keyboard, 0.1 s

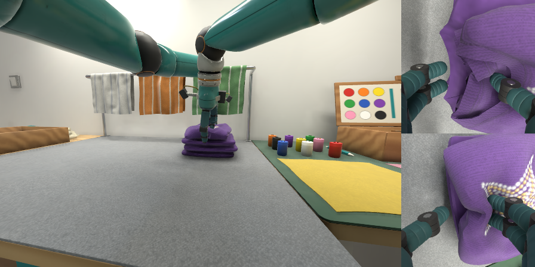R 19 61 445, -2 92 38, 21 -37 91, 42, tips 0 -30 146, 12 29 147, -12 29 147. L 49 58 617, 2 100 9, -18 9 -98, 48, tips 0 34 146, 12 -31 147, -12 -31 146. Base. Head 34 8. Camera 924, 0 14 99, 100 0 0

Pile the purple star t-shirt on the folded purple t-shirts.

R> r10 s4 q1 x1 L> a1 r9 s1 i1 x3
